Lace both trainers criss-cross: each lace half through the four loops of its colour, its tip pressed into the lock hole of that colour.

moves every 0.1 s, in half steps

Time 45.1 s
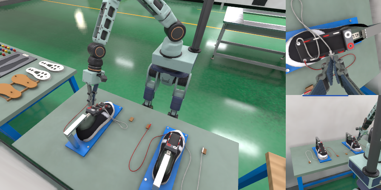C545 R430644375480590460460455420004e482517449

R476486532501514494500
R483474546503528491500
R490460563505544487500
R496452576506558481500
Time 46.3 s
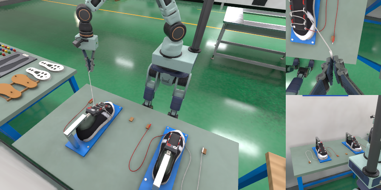C545 R425615420489599493401490511004e503501451

R498470543501564480500
R499486516497564482500
R501502487493564486500
R502514464486564487500
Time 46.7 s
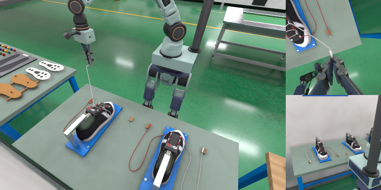C545 R425611424500600493418504557004e500502449

R502526443483564490500
R502534426483564493500
R503540417481562494500
R502540416479564495500
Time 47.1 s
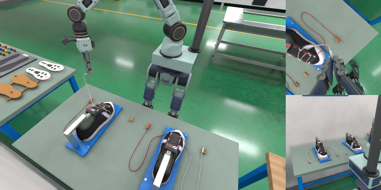C545 R425618409500598480455518587004e497505445

R502540416479564495500
R502540416479564495500
R504542414479564495500
R506540418479562495500
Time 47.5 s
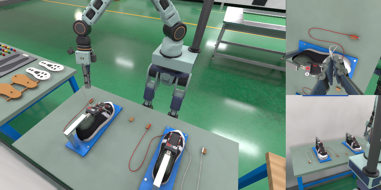C545 R426628390492594467502533594004e496508439

R515538424481554496500
R528534432483544497500
R540528445489530498500
R547524455494520499500
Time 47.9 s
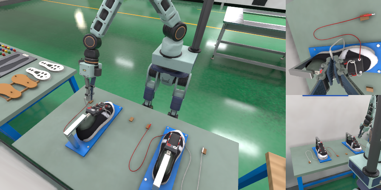C545 R431635375482590461534543584004e497509433

R542518469497514499500
R531512478497508499500
R515506490
R503502498499500498500
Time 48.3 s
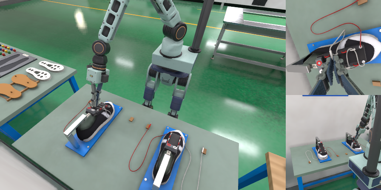C545 R438638370479589460540545580004e499509431

hold
hold
hold
hold
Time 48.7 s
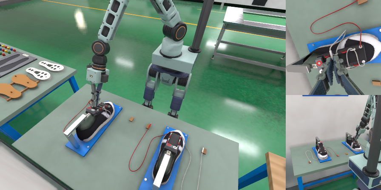C545 R438638370480589460540545580004e499509431

hold
hold
R500508493
R500514486
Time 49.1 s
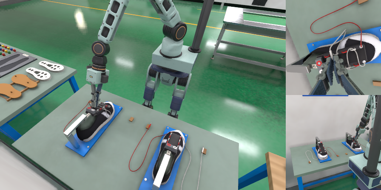C545 R438639369480589460540545580004e498510431

R498516487
R497512492
R498506497
R499502498500500500510
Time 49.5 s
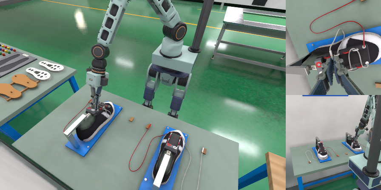C545 R438641367480589460540545580005e496512429

R500500500500500500506
hold
hold
R501500502
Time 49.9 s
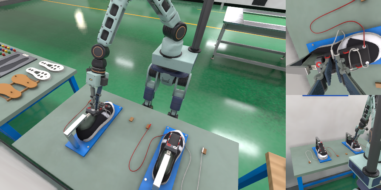C545 R438641367480589460540545580012e497512429

R503492505
R506482508
R502476510
R496478512
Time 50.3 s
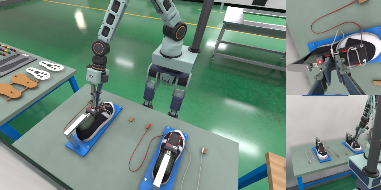C545 R438637369480589460540545580012e499509430

R481488515
R466496518
R463502516
R466504511
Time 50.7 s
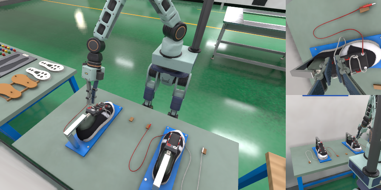C545 R432637373480589460540545580012e497510432

R482504505
R494502502
hold
hold
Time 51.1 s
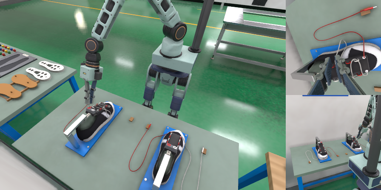C545 R430637373480589460540545580012e496511432

hold
hold
R500508500
R498516497
R495520493
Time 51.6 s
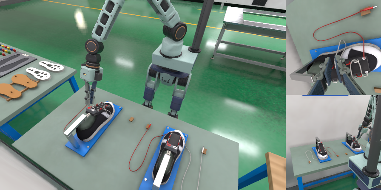C545 R430639373480589460540545580012e495512432

R497520492
R500514493
R504506495
R505500497
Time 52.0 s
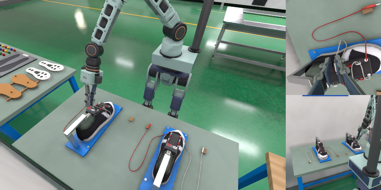C545 R430642371480589460540545580012e493514431

hold
hold
R502500499500500500488
hold
hold
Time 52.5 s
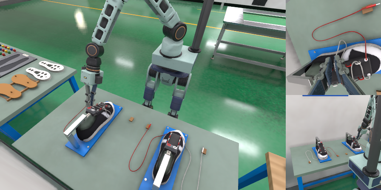C545 R430642371479589460540545580006e493514431

hold
hold
hold
R502496499
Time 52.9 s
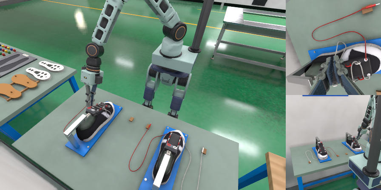C545 R430642371479589460540545580005e493514430

R505484504
R511474509501504502500
R513476508506514505500
R516484499511524512500
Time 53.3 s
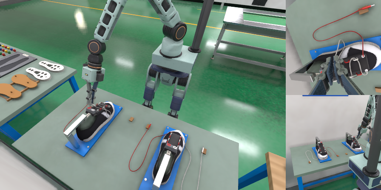C545 R432638373476590462543544579005e498510430

R516494491513530515500
R516498489511532516500
R514500488510528515500
R512500489510524515500
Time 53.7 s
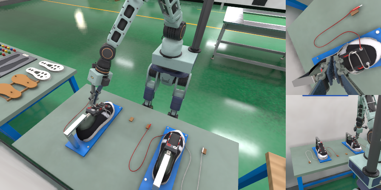C545 R436637371460589477555543572005e516510413

R505498494507514510500
R501498497
hold
hold
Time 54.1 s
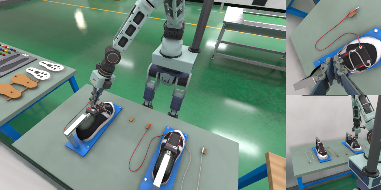C545 R436637370455588482557544569005e524512405

hold
hold
R503506493501498502500
R508510487502494503500
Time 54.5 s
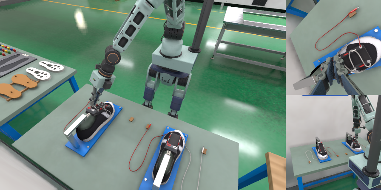C545 R437637369455587482557544570005e524513405

R511508485502490506500
R511504485501486504500
R511504485500482500500
R513506486497480495500
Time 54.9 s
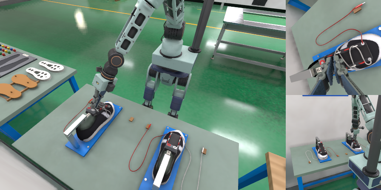C545 R439639366454586478548544576005e522512407

R511506488495480493500
R510504490495482493500
R509504492498488494500
R503502498499496496510
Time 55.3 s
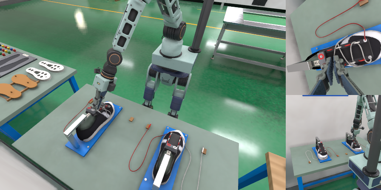C545 R441640363461587471540545580005e512510415

R500500500499498498506
hold
hold
hold
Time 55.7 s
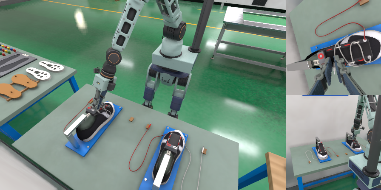C545 R441640364462587470540545580011e511509417

R499494503499498496500
R503484508496496491500
R505478511493492486500
R508478509490490482500
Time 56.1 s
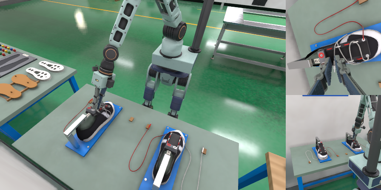C545 R442637365468589466540545580012e508507423

R514488495490490482500
R520498484493492486500
R514504485496496491500
R505502494
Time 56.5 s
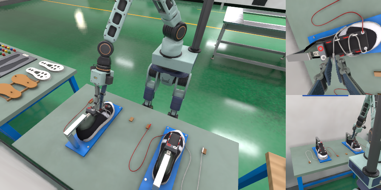C545 R445636363480589460540545580012e503507429

hold
hold
R515506490
R527512479
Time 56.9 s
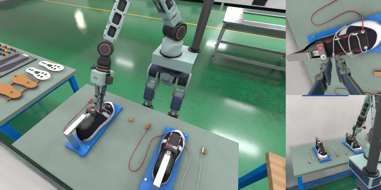C545 R446636362480589460540545580012e503507429

R520522476
R503526483
R491518494
R490506502
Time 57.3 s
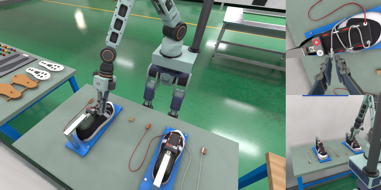C545 R448641359480589460540545580012e501510426

R495502503
R498502501500500500488
hold
hold
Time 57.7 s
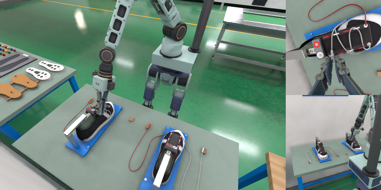C545 R447641359480589460540545580006e500510426

hold
hold
hold
R502498499
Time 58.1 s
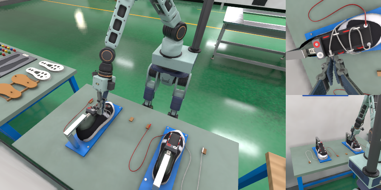C545 R447641359480589460540545580004e500510426

R513498494
R526496489501498502500
R539486485503492501500
R547476484506486501500
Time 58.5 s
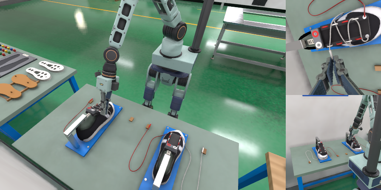C545 R454639357481590460536544582004e504509425

R566458479511472502500
R584442474518460502500
R597432472521452502500
R602428468521448502500
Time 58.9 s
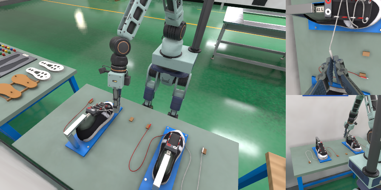C545 R473626351490594468508533594004e520502423

R605426466521446502500
R606426468523448501500
R605426469521448502500
R602426468521448502500
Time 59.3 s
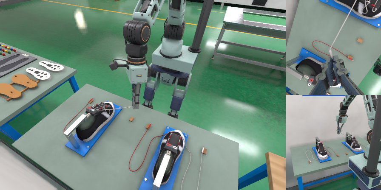C545 R496609344498598481469517594004e532498425

R602428468521448502500
R593434469520448501500
R569446474518444502500
R535466481516440501500
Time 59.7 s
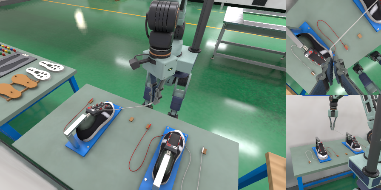C545 R513596339500600496434503575004e537498422

R495488486510436500500
R457508491506436501500
R428524499503436501500
R409534502500434500500
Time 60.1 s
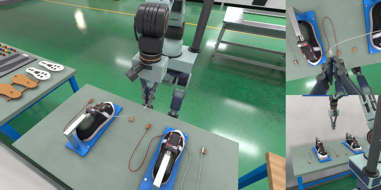C545 R502598337500600501406500535004e532502416

R399540505497434499500
R399542505498434501500
R400540503498434501500
R400540503498434501500
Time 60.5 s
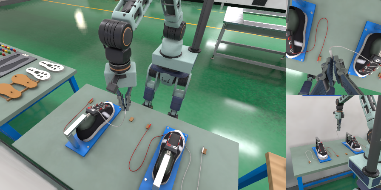C545 R480607338501600500401501485004e519509413

R401538505498434501500
R401540505498434501500
R400540503498434501500
R403540504498436501500
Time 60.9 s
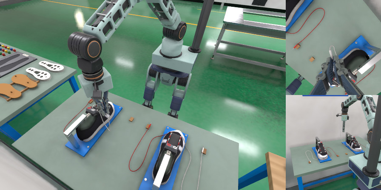C545 R458616339501600500421501439004e504519410

R408536508499442503500
R411534513499448503500
R424528516498462501500
R433524522498474501500
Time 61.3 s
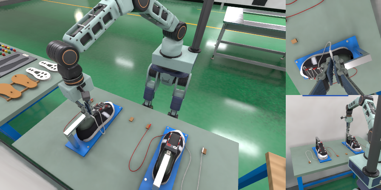C545 R441622342501600500444501417004e492531409

R439520525498482501500
R443520527498486501500
R454516522501490502500
R471510515501494502500
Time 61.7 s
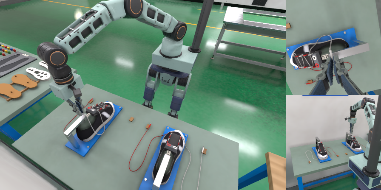C545 R428627347500600500454500411004e485537411

R487504506
R497500502498498501500
R500500500
R500500500500500500500
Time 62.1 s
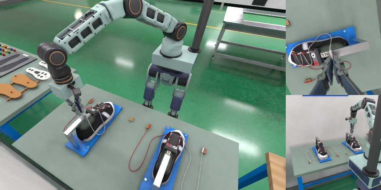C545 R427627348500600500456499410004e485537412

hold
hold
hold
R501508502
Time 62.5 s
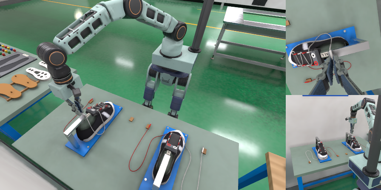C545 R427627348500600500456500410004e485538412

R499518503
R499520503
R499514503
R500506500
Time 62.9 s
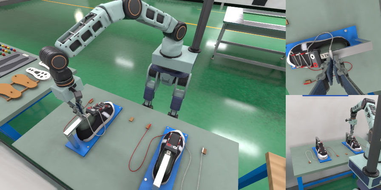C545 R427631349500600500455500410004e484538412

R500502500500500500510
R500500500500500500506
R500500500
hold
